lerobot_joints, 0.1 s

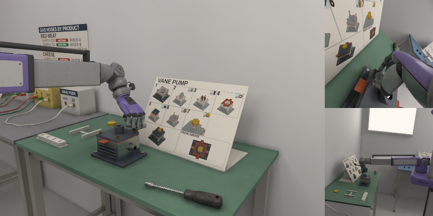R joints -14 84 219 -32 -92 98, 738 76 914, -7 6 -100, 12 -99 -7, 0, tips 18 38 103, 19 56 102, 7 35 82, -8 30 74, -17 32 67. Torso joints 700. Base. Camera 194 -651 1235, 67 70 -25, 72 -69 -1
{"j1.pos": -14.3, "j2.pos": 83.7, "j3.pos": 219.2, "j4.pos": -32.3, "j5.pos": -91.6, "j6.pos": 97.7, "grip.pos": 0, "thumb_x.pos": 18.4, "thumb_y.pos": 37.7, "thumb_z.pos": 103.3, "index_x.pos": 19.3, "index_y.pos": 56.2, "index_z.pos": 102.2, "middle_x.pos": 6.6, "middle_y.pos": 34.8, "middle_z.pos": 82.3, "ring_x.pos": -8.2, "ring_y.pos": 30.4, "ring_z.pos": 74.1, "little_x.pos": -17.5, "little_y.pos": 31.7, "little_z.pos": 66.6, "t1.pos": 699.5, "forward.pos": 0.0, "left.pos": 0.0, "turn_left.pos": 0.0}

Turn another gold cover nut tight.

{"j1.pos": -14.3, "j2.pos": 83.2, "j3.pos": 270.2, "j4.pos": -29.2, "j5.pos": -106.7, "j6.pos": 125.7, "grip.pos": 0, "thumb_x.pos": 18.3, "thumb_y.pos": 40.6, "thumb_z.pos": 101.9, "index_x.pos": 19.8, "index_y.pos": 52.2, "index_z.pos": 100.8, "middle_x.pos": 6.6, "middle_y.pos": 34.7, "middle_z.pos": 82.2, "ring_x.pos": -8.5, "ring_y.pos": 30.1, "ring_z.pos": 73.6, "little_x.pos": -16.7, "little_y.pos": 31.9, "little_z.pos": 67.0, "t1.pos": 699.2, "forward.pos": 0.1, "left.pos": 0.0, "turn_left.pos": 0.0}
